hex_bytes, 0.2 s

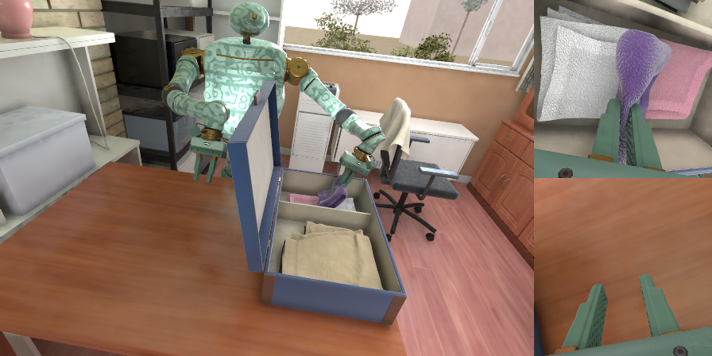R -164 484 765, -13 85 -52, -97 1 25, 34. L 348 568 928, -33 94 -8, -94 -32 11, 8. Base. Camera 709, 5 52 85, 100 -9 0

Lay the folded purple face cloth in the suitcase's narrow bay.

800800800800800800B187EF72A86187F80A812F60800800800
